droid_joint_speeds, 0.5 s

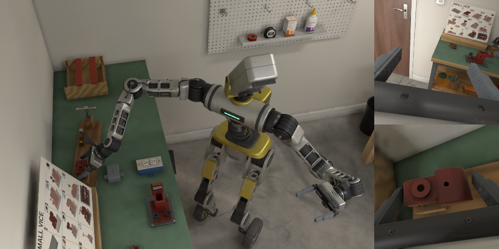R joints 96 61 -118 83 -139 61 99, 573 -519 82, 50 -58 -64, -78 -62 -5, 110. L joints -18 36 67 112 -62 80 -51, 326 445 250, 82 -57 -7, -58 -81 -4, 110. Torso joints 421. Base. Camera 1241 494 1497, -59 -38 -71, -55 84 0

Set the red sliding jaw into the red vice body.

[0.08, 0.05, 0.03, 0.07, 0.03, 0.07, -0.08, 0.22, 0.00, 0.00, 0.01, 0.00, 0.01, 0.01, -0.01, 0.00, 0.000, 0.000, 0.000, 0.000]
